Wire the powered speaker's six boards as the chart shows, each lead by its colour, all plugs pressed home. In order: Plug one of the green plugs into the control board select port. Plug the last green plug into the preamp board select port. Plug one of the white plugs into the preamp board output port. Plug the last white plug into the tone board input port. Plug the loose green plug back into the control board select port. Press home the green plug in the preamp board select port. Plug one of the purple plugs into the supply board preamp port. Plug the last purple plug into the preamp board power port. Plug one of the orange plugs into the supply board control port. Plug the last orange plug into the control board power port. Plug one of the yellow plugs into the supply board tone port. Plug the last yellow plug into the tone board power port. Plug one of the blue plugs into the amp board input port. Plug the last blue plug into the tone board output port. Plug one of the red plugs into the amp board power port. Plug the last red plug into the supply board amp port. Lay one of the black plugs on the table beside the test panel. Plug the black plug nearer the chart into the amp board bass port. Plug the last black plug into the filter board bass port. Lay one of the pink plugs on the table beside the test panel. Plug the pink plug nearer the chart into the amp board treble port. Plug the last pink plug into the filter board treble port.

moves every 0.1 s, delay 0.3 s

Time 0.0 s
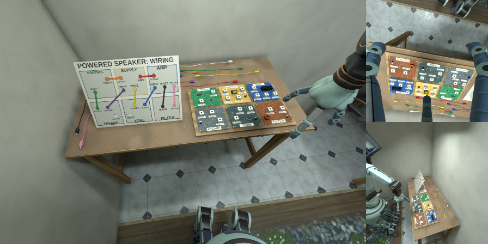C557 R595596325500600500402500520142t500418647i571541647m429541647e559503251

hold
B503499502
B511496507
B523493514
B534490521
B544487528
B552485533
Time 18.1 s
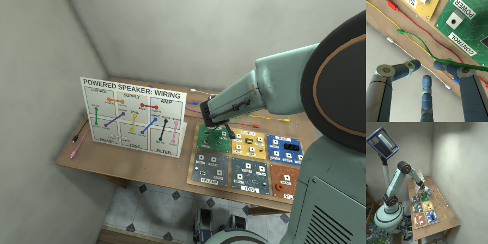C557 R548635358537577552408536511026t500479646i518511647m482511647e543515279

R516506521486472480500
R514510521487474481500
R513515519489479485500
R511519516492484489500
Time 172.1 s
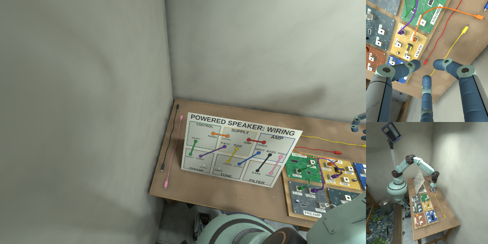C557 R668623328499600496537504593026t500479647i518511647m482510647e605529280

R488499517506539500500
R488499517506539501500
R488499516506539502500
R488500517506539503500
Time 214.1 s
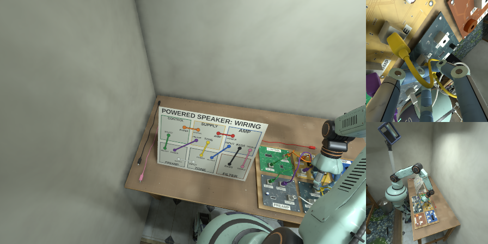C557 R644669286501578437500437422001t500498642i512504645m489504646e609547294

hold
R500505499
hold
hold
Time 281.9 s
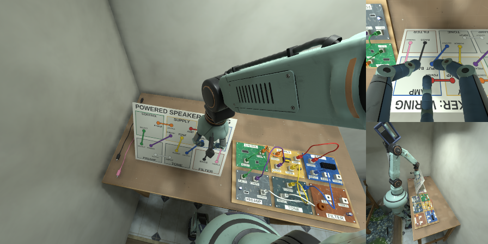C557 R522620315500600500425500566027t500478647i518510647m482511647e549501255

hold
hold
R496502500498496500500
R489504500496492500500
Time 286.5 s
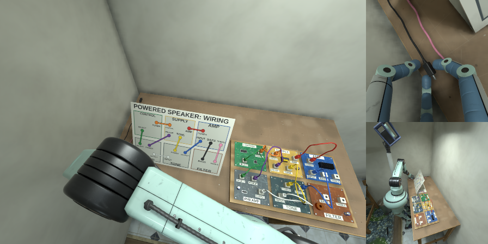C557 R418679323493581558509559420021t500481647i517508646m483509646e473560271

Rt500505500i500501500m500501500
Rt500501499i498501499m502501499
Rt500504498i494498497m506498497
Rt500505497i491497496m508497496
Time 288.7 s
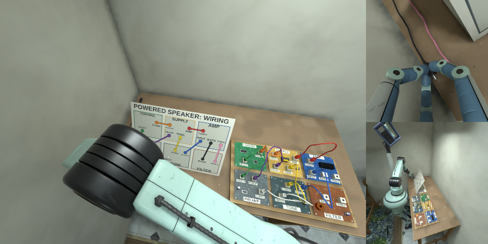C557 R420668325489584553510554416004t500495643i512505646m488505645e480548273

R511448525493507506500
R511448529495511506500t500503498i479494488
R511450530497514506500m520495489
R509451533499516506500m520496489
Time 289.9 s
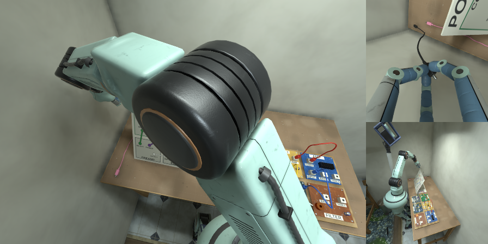C557 R436607364489587548447535423004t500495643i512505646m489505645e507526281

R547499540491520514500
R549505539489520515500
R550508538488521515500i478496488
R551510534488522514500t501500500
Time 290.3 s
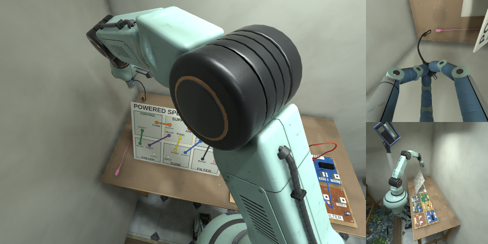C557 R454603380485590542421514441004t500495644i512505646m489505645e516526288

R551511530489523513500
R552511523490525512500m521497489
R554514514490527511500t500500501
R557515506491530511500t500499501
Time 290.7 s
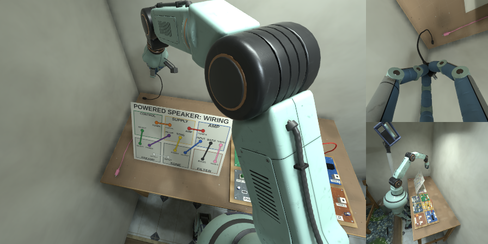C557 R476607395477592532405487470004t500495644i512505646m489505645e526530298

R557515499492532511500i478496487
R557515493493533510500
R558517489493533510500
R557517487494533511500
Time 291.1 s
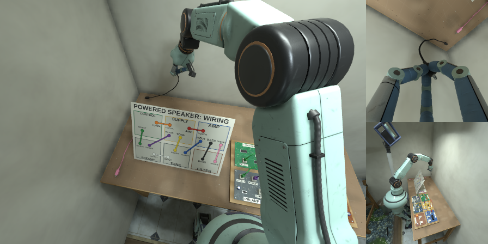C557 R500613398474592530407469517005t500494644i512505646m489505645e538528300

R558518487494534511500
R559520486493534511500
R559521486493533512500
R559519488494533512500
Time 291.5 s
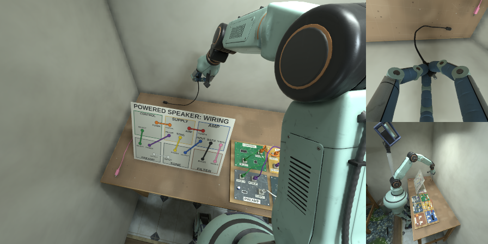C557 R526621393475591534434458563005t500494644i512505645m489505645e549522296

R560519488494534512500
R561520488494533513500
R562521489494533513500
R560520490494533513500
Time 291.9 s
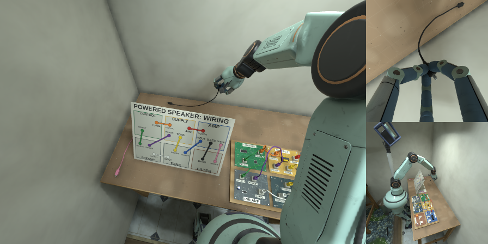C557 R552630388476589538482458589005t500494644i512505645m489505645e560521295

R559519490494533514500
R559519490494533515500
R559519489494532515500
R557519488492531515500
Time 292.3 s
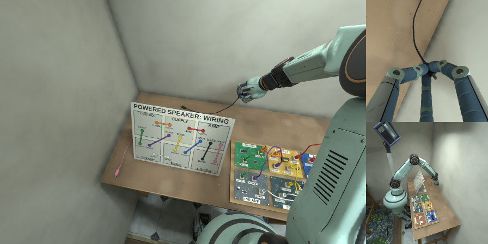C557 R578638383477588542536468588005t500494644i512505645m489505645e573525296

R555519487491530516500
R554520487489529517500
R553520486487529517500
R552521486485529517500
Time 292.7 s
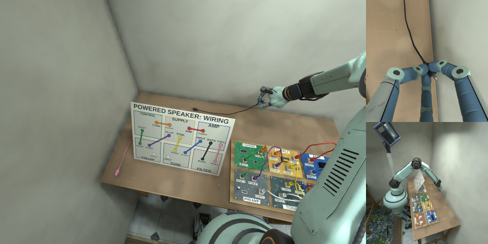C557 R604647378476587542578492562005t500494644i512505645m489505645e587532297

R550520487484527516500
R548522487484525515500i478497488
R546524488485524514500
R541525488487520512500
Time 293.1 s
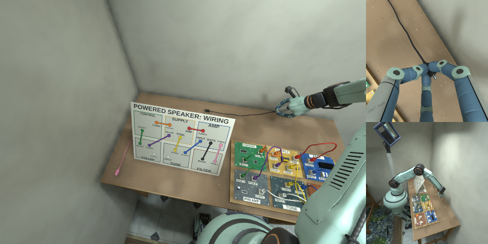C557 R626656372469589534594524522005t500494644i512505645m489505645e602545299

R536525489490516510500
R529524491493511508500
R523524493496507506500
R516522496498504504500
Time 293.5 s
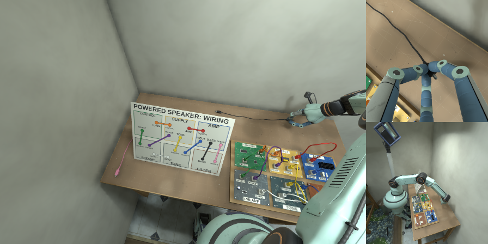C557 R644666366461588527589543487005t500494644i512505645m489505645e615565298

R511520497500502502500
R507516498501501501500
R505511499
R503506499501500500500
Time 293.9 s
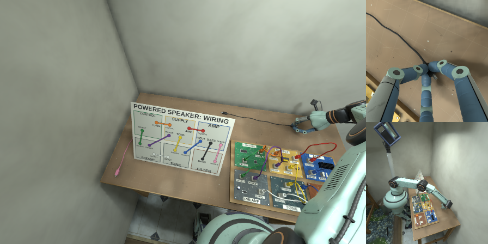C557 R652676364457586526585549479005t500494644i512505645m489505645e621580297

R502504500
hold
hold
R500502500i483497491m516498492
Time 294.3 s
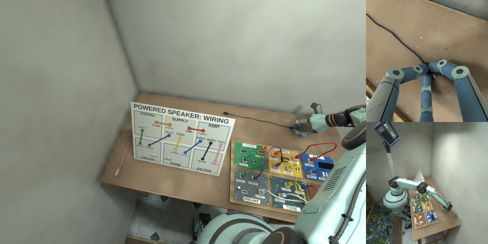C557 R654678364456586527584550479005t500493645i512505645m489505645e623584297

R500501500i494499498m506499498
R500500500t500499500i501501500m499501500
R500497500t500497500i503502500m497502500
R500490500t500494500i504503499m496503499
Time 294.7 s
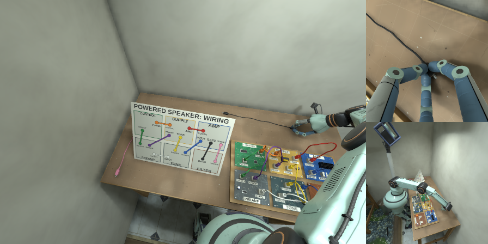C557 R654678364456586527584550479006t500493645i512505646m488504645e623584297

R499482500t500488501i506505500m493505500
R494475501500500501500t500490502i505504501m495505501
R487472503499501502500t500493501i502503501m498503501
R478474506499502502500t500497501m500501501
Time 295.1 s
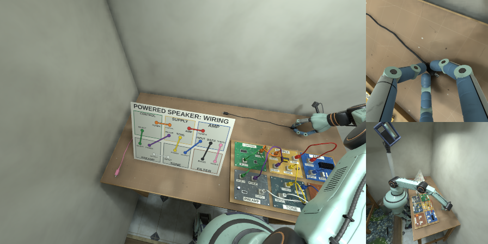C557 R654674364457586527584549479017t500487645i516508645m484507645e622580296

R468477508499503503500
R458484511499504504500
R451491513499504504500t500499500
R447497515499504504500
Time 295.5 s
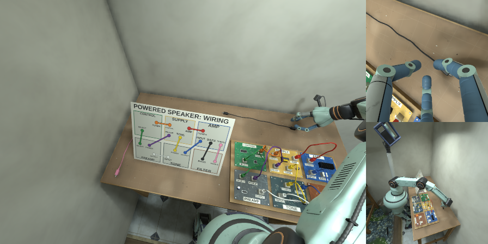C557 R644663366455585528582552476026t500479646i519511646m481510646e617566297

R445499516499504505500
R445499516499504505500
R446499516500504504500
R445500516500504504500
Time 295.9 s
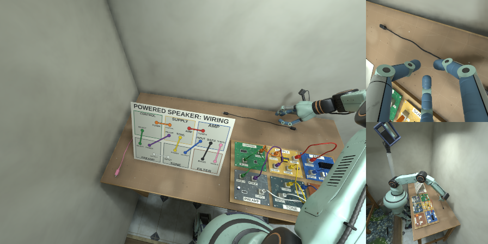C557 R621661372451582530577556470026t500479646i519511646m482510647e607556302

R446501515499504505500
R446502514499504505500
R449504513499503504500
R456509512499503504500
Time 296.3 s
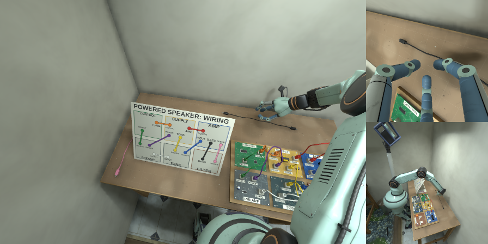C557 R597661379448579532571561465026t500479646i519511646m482510647e596551307

R465514510
R476518508500501502500
R485519506
R492516504
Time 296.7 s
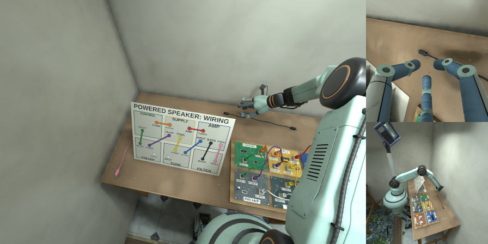C557 R577665385446577533567564461026t500479646i519511646m482510647e587551311

R496511503
R498506501
hold
hold
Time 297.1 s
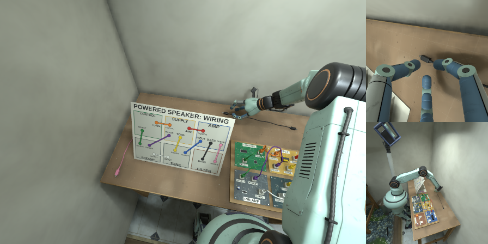C557 R573671387445577533566564461026t500479646i519511646m482510647e585557314

R490504504500499500500
R481508507500497500500
R482512508500497500500
R488513506500498500500
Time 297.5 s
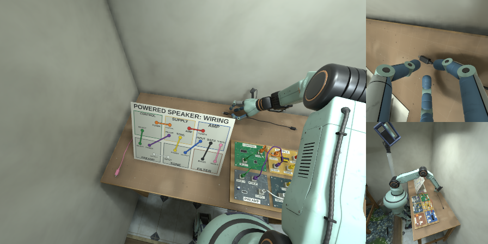C557 R571673388445577533566564461026t500479646i519511646m482510647e584558315

R494512503
R497508501
R498504500
hold
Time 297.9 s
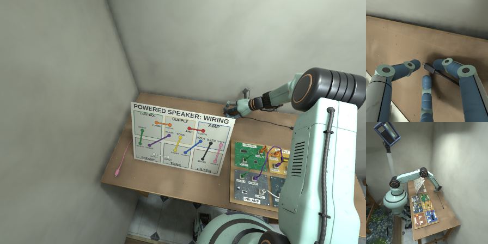C557 R565678390444577531567564463026t500479646i519511646m482510647e582563318

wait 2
R500501501
R500502501
Rm500501500
hold
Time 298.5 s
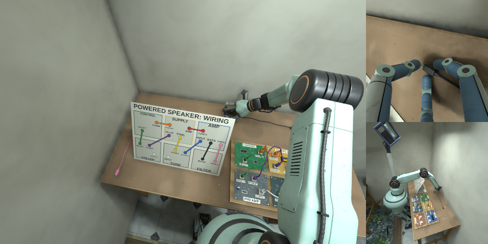C557 R565679390444577531567564463026t500479646i518510646m482510646e582564319

hold
R500502500t500504501i497499501m504499501
R501503500t500504500
Rt500505500i496499500m504499500
R500503501t500506500i495499500m505499500
Rm505499500
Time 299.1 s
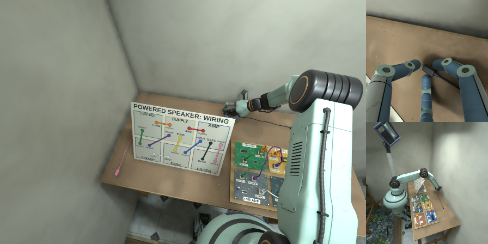C557 R565679390444577531567564463022t500480647i517509646m483508646e582564319

Rt500505500i499501501m501502500
R499502500t500505500i501502500
Rt500505500
Rt500502499i497500499m504500499
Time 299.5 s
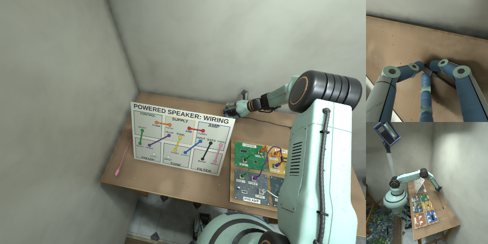C557 R565679390444577531567564463012t500487647i513506646m487505647e582564319

Rt500504497i492497497m508497497
Ri491496497m509496497
Rt500505497
Ri491497496m509497496
hold
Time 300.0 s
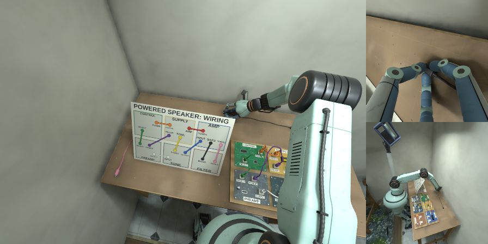C557 R565680390444576531567564463009t500490646i513505646m488505646e582564319

R500501500t500506497i489496495m511496495
R500499499t500507496i487496493m512495493
R502496499500499499500t500508496i486495493m513495493
R506490497502498497500i485495492m515494492
R510484495505496496500i484494492m517494491
R516479492507493493500t500506497i483493490m518494489
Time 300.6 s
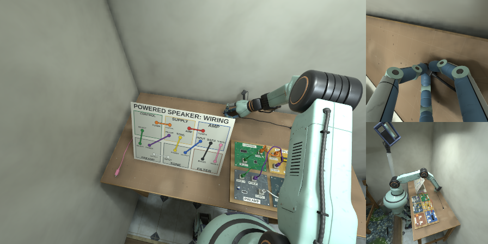C557 R565679390444577531568564464006t500493644i512505646m488504646e582564318

R523475490509491490500m519494489
R529469487512489487500t500507496i482492489m520493488
R535465485514486484500i481492488m521493487
R541464485514484482500
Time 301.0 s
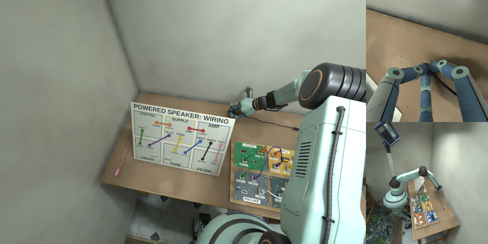C557 R572670387449579534577560477005t500494644i511505646m488504646e584554314

R544466486514482481500i480493488
R548468486515481481500m522494487
R549470486514480482500t500506497
R550472485513480483500
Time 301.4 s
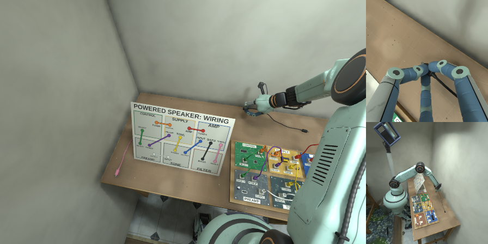C557 R590655381461582542592539508004t500494644i511505645m488504646e587539303

R551472486513480483500
R553471487512480483500
R553471489512480484500m523495487
R553473489512480483500
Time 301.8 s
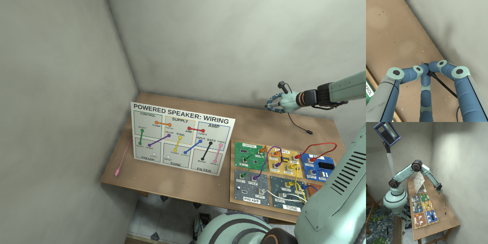C557 R613642374470582549590508542004t500494644i511505645m488504646e593531293

R553473488512480482500i479494488
R553473486511481483500t500505498
R555472484510481484500m522495487
R554474481509482485500i480494488m522496487
